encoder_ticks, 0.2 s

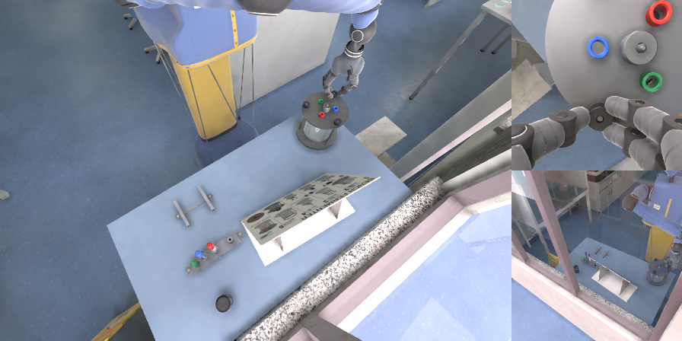R joints 111 -9 -109 101 -64 16 -29, 563 290 193, -1 0 -100, -64 -77 0, 14, tips 0 -18 175, 15 18 177, -15 18 178. Torso joints 794. Base. Camera 962 -373 922, -35 24 -90, 55 83 0
3306,1943,806,3200,1322,2226,1715,14,0,-18,175,15,18,177,-15,18,178,794,0,0,2048

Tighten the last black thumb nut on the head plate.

3276,1953,838,3195,1277,2205,1990,0,0,-1,168,15,5,172,-15,3,172,794,0,0,2048
